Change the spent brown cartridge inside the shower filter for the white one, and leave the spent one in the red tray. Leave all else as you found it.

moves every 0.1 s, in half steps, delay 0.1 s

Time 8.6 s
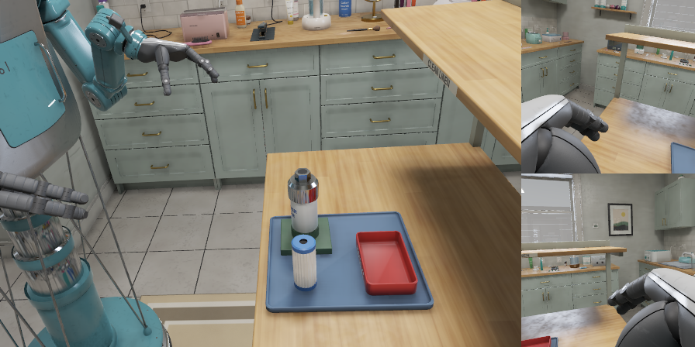C531 R428572356564562546573469439096t515488623i521606624m504606625e326593373 L452577474545567441419503441096t515512623i521394624m504394625e380596533

hold
B504499499
B513496496
B526491493
B538487490
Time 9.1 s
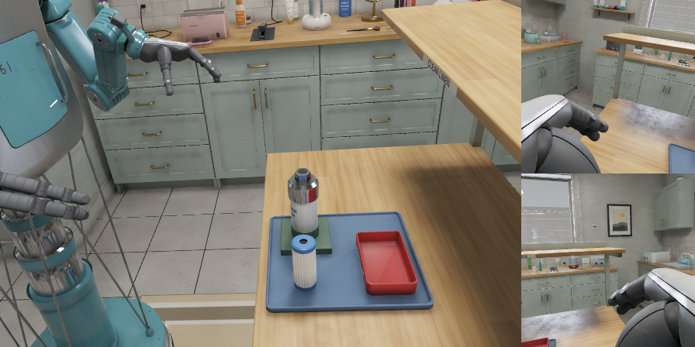C531 R430572354565562545573468439096t515488623i521606624m504606625e328593373 L455577472545566440419503442096t515512623i521394624m504394625e382596532

B548484488
B555482486
B558480484
B557480484
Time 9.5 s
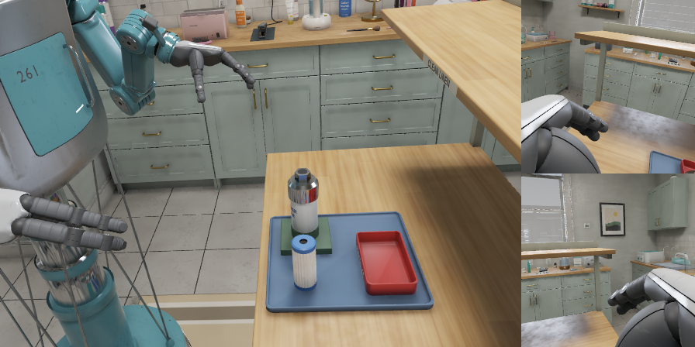C531 R446572339566562542570469436096t515488623i521606624m504606625e343593363 L476577457543567439416503445096t515512623i521394624m504394625e403596520

B554482485
B548484487
B538487490
B527491493
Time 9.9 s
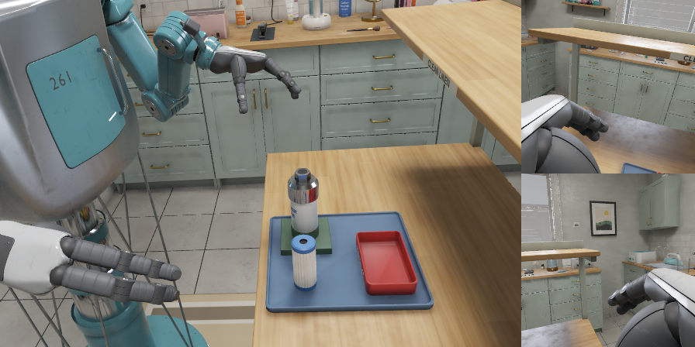C531 R462572323568562540568469433096t515488623i521606624m504606625e360593351 L497577439540567437414503449096t515512623i521394624m504394625e428596505

B514495496
hold
hold
hold
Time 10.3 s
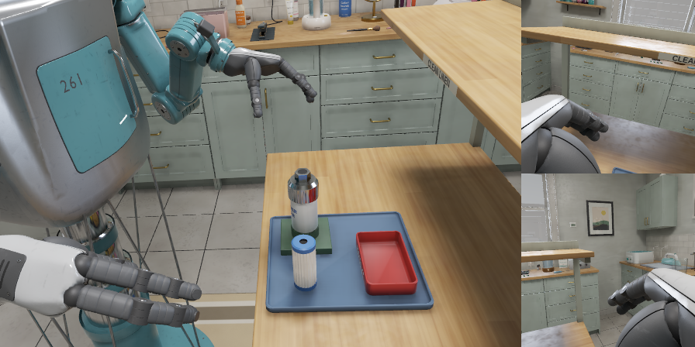C531 R466572319568562539567469433096t515488623i521606624m504606625e366593347 L501577435539567437414503450096t515512623i521394624m504394625e435596500

hold
hold
hold
hold
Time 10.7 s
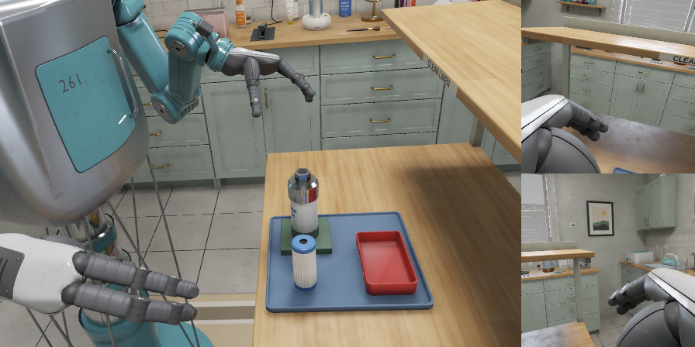C531 R465572319568562539567469432096t515488623i521606624m504606625e365593347 L501577435539567436414503450096t515512623i521394624m504394625e435596500

R506506520498494506500t500505501i500495501m500494500 L502506494508510500500t500495501i500505501m500506500
R513514542494486512500t500511501i500489501m500489500 L506514488518524500500t500489501i500511501m500511500
R519522566490478518500i500488501m500488500 L508520482528536499500t500494502i500505501m500504500
R522526580488474524500t500512500i500488500m500488500 L508524478536544499500t500485502i500509501m500506500
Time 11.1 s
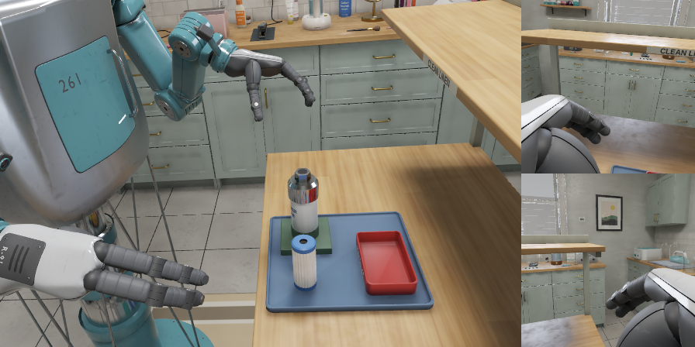C531 R467574325562566541573471438088t515495624i521597626m504599625e366592346 L501579433532572439409507460088t515505624i521402626m504401625e437595502

R524528591485472526500t500503500i500499500m500499500 L509528474540548499500t500497500i500502500
R526530595485470528500t500513501i500493501m500496500 L511530474540550499500t500493501i500505501
R526532597485468528500t500504500i500497500m500496500 L509530474540552499500t500485500i500511501m500506500e558464517
R526532597487470528500t500504500i500497500m500495500e566494479 L509530472540552499500t500502499i500500499m500501500e560462509
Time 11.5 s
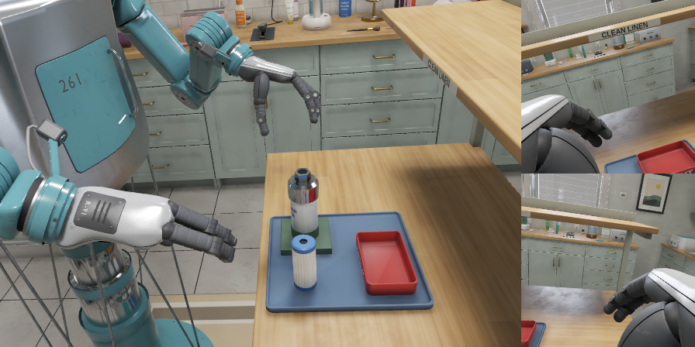C531 R471581344539581544588481457071t515505625i521590626m504592625e371590340 L502586428514588454401514497077t515498626i521407626m504405625e447590506

R526530595487470526500i500499499m500496500e576496490 L509530470540550499500t500497500i500502500m500503500
R526528589488472524500t500508500i500497500m500497500 L509530470540550499500t500511498i500493499m500498500
R520524574490476520500t501518499i500490500m500494500 L507530472540550501500
R515518556492482516500t500499500i500499500m500499500 L505528474538548501500t500506499i500497499
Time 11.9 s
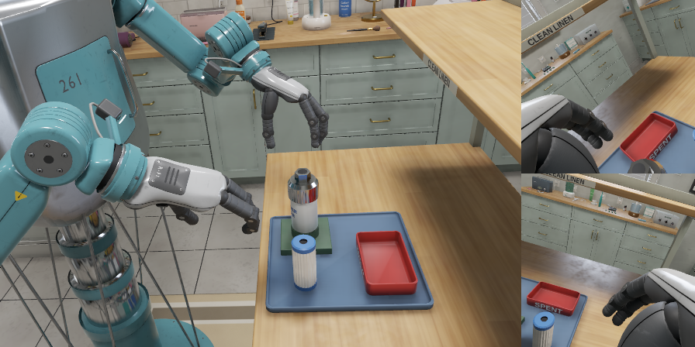C531 R476588363514590542597495478061t515510625i521586626m504587625e386589337 L504593423503598479408510537074t515497625i521408626m504407625e459582506

R507510532496490508500i500502500m500501500 L504524478530540499500
L502518482522530498500
L500510490512516500500
L500502496504506500500
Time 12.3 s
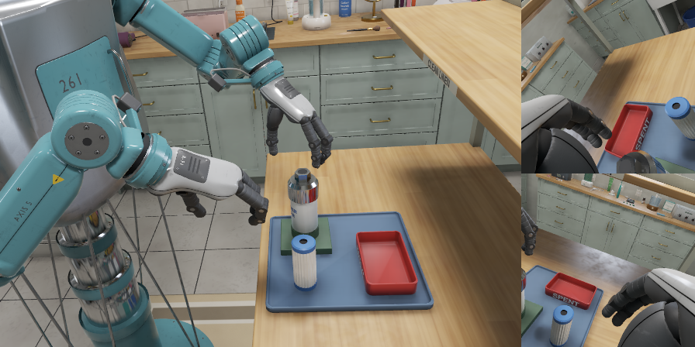C531 R477590369507591540599500484063t515508625i521586626m504587625e393589337 L504598420500600499420501561080t515501625i521406625m504406625e467577501

hold
L500500500
hold
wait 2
Le482520484
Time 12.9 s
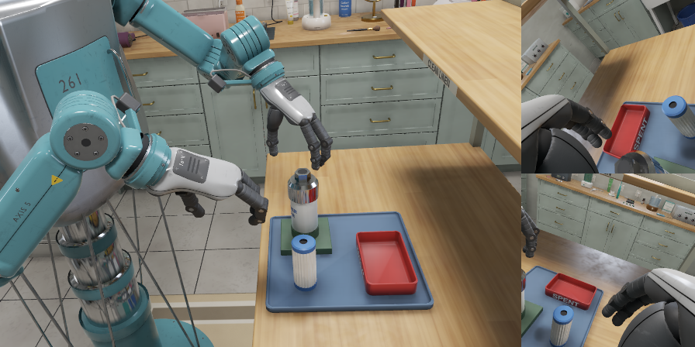C531 R477590369507591540599499484064t515507625i521586626m504587625e393589337 L504598420500600500421500561080t515501625i521406625m504406625e467576501

Le465538465
R500500500 Le455546455
Le453542451
Le451538447
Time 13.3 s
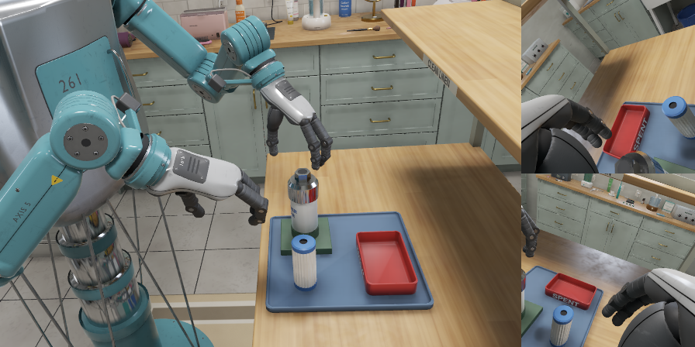C531 R477590369507591540599499484064t515507625i521586626m504587625e393589337 L504598420500600499421500561080t515501625i521406625m504406625e461583495

Le459526453
hold
hold
Li500501500m500501500
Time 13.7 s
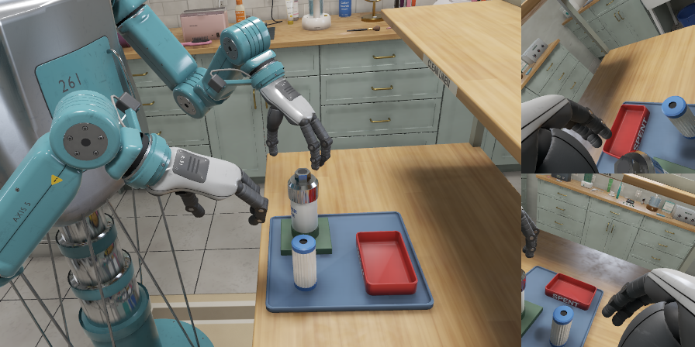C531 R477590369507591540599499484064t515507625i521586626m504587625e393589337 L504598420500600499421500561080t515501625i521406625m504406625e453588487

L502502500500510500500t500499500i500502500e512492514
L502504498500524500500t500493501i500505501m500502500e523486530
L504508500500538500500t500499500i500502500m500501500
L502510500500546500500t500494500i500504500m500503500
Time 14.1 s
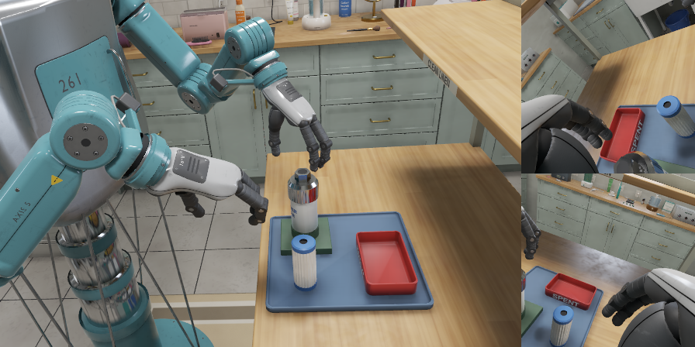C531 R477590369507591540599499484064t515507625i521586626m504587625e393589337 L505599420500600500429500570075t515498625i521409626m504407625e455587490

L504510498500550500500t500501499i500498499m500501500
L504510498500552500500i500498500
L504510498500552500500
L504510498500552500500
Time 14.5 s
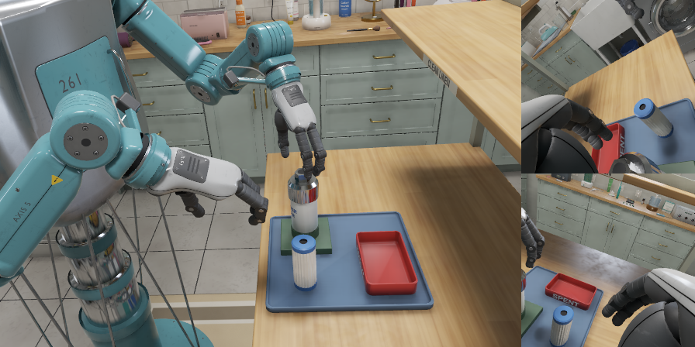C531 R477590369507591540599499484064t515507625i521586626m504587625e393589337 L505601419500600500463500593075t515498624i521408625m504408625e461582495

L504510498500552500500t500501500
L504512498500552500500t500497500i500503500m500503500
L504512498500554500500t500496500i500501500m500501500
L502514498500552500500t500489501i500506501m500503500
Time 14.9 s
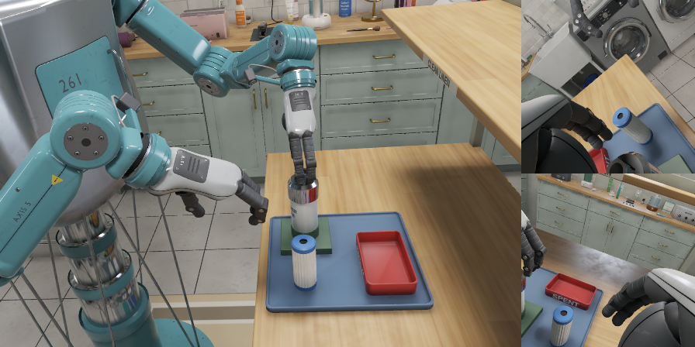C531 R477590369507591540599499484064t515507625i521586626m504587625e393589337 L506603419500600500495500600073t515497624i521409625m504409625e465579495

L502530500500542500500t500498500i500501500m500501500
L502546500500530500500t500493500i500505500m500503500
L502548500500516500500t500500499i500499499
L500540498t500494500i500504500m500507500
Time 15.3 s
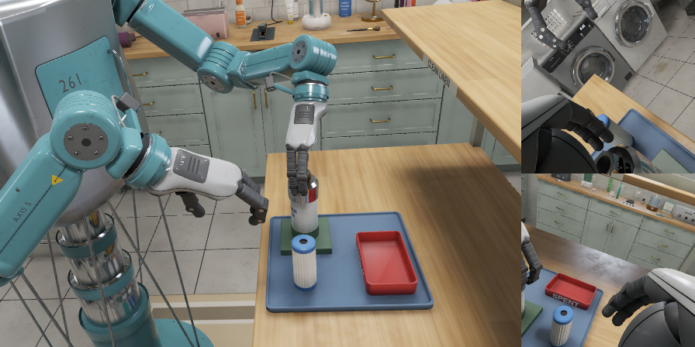C531 R477590369507591540599499484064t515507625i521586626m504587625e393589337 L507610419500600500523500597064t515491624i521413626m504411625e468576492

L500524500t500490500i500509500m500512500
Lt500489500i500512500m500512500
Lt500502500i500511500m500507500
L500500500t500493499i500502499m500502499
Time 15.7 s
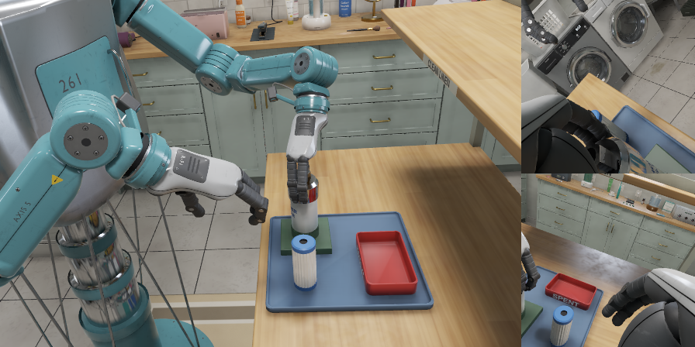C531 R477590369507591540599499484064t515507625i521586626m504587625e393589337 L507614419500600500523500597053t515487625i521420626m504420626e467577491

Lt501480497i499508499m500505498
Lt502467493i499513498m500507498
Lt502469493i499517497m500510498
L500500500500492500500t502469492i499520496m500513497
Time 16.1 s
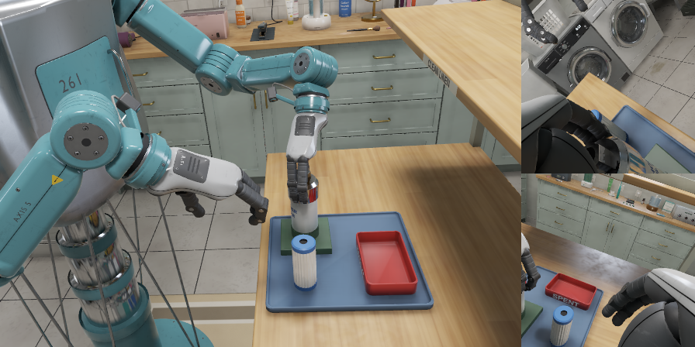C531 R477590369507591540599499484064t515507625i521586626m504587625e393589337 L507614419500600500523500597051t515485624i521420625m504419625e467577492

L500500498500476500500t502470493m501514497
L500500498500460500500
L500500498500444498500
L502500498500430498500t506469492
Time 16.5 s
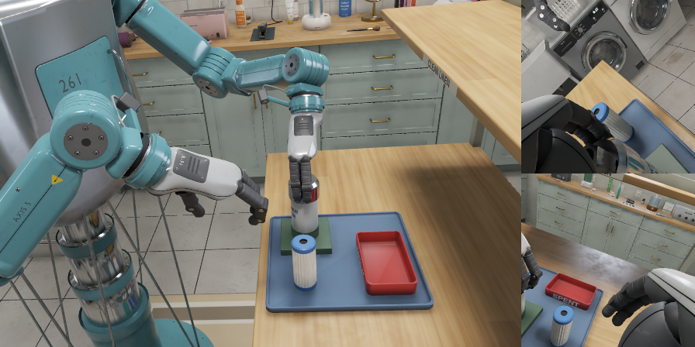C531 R477590369507591540599499484064t515507625i521586626m504587625e393589337 L506614419500600501503499600050t511485624i522421625m505419625e465579493

L504500500500418500500
L504500500500408500500t508476495i499514498m500510498e448540489
L502500500500400500500t506481497i499510499m500509499e454532481
L502500500500398500500t503485498i499508499m500507499e476516484
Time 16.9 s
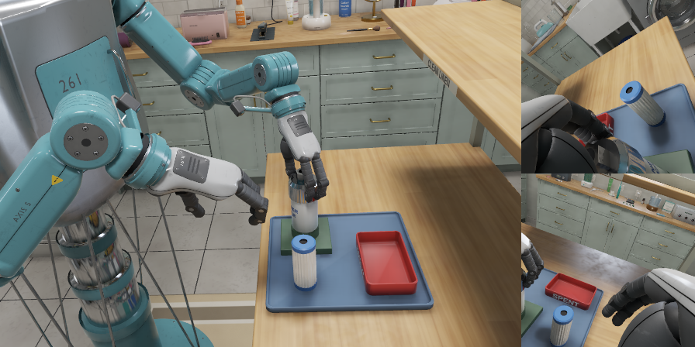C531 R477590369507591540599499484064t515507625i521586626m504587625e393589337 L507614418500600501439499579051t516485624i522420625m504419625e454588494

L502500498500398498500t501487498i499507499m500506499e506496486
L502500500500398498500t500489499e513492468
L504500500500398498500t500488499
L504500500500398500500t500484498i499509499m500507499
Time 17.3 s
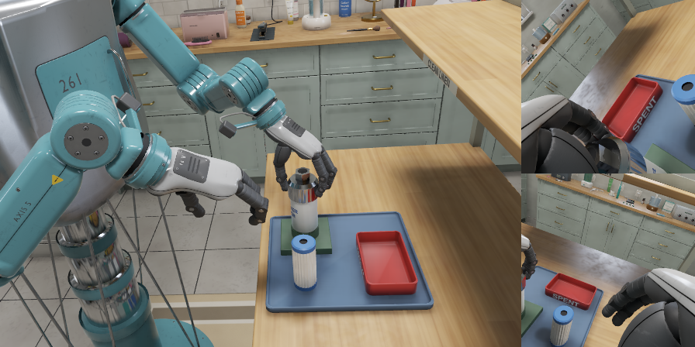C531 R477590369507591540599499484064t515507625i521586626m504587625e393589337 L507614418500600501404500527052t517486624i521420625m504419625e455587490

L502500502500398500500t500481497i499510499m500507499e490492412
L500500502500404498500t500490499i499505500m500504500e515472430
L500500502500414498500t500501500i501500500m501500500e533460447
L502500502500424498500t500502500i500499500m500499500
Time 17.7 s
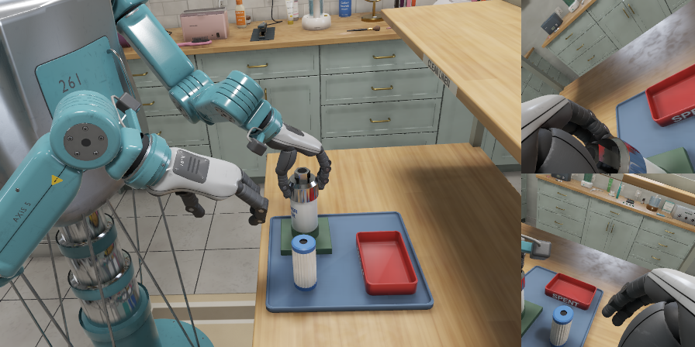C531 R477590369507591540599499484064t515507625i521586626m504587625e393589337 L507614418500600500409500458052t516486624i521419625m504419626e454585473

L502500502500450500500t500502500i500499500m500498500e495484452
R500500500 L500500500500482500500t500502500i499498500m500497500
L500500500500532500500t501502500i500497500m500497500e513506536
L502500500500582500500t500507500i500494500m500495500
